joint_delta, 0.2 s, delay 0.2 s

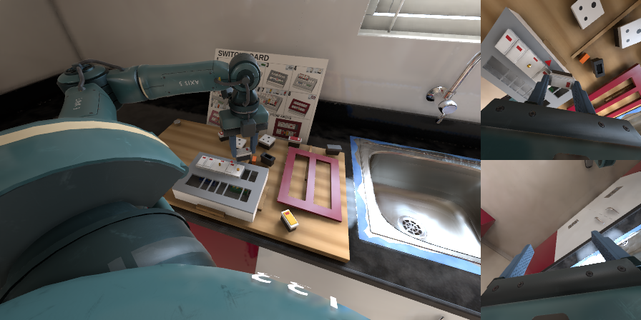R joints 116 2 84 76 66 100 98, 390 -546 301, 0 0 -100, 0 100 0, 110. L joints 80 80 -76 119 -90 94 103, 370 358 119, 1 0 -100, 90 -44 0, 44. Torso joints 388. Base. Head 47 43. Camera 85 61 470, 49 54 -69, 74 -68 0

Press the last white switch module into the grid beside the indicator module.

L498483523546515524954489 B500500500 E499500
